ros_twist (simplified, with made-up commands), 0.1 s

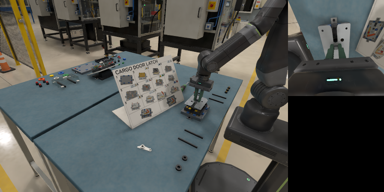R 351 106 89, 1 0 -100, 100 0 1, 14. Base. Camera 141 887 553, 51 -69 -52, -80 -60 2

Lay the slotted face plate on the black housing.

twist: {linear: {x: 0.001, y: -0.012, z: -0.010}, angular: {x: 0.00, y: 0.00, z: 0.00}}
gripper: {position: 0.000}
cmd_vel: {linear: {x: 0.000, y: 0.000}, angular: {z: 0.00}}
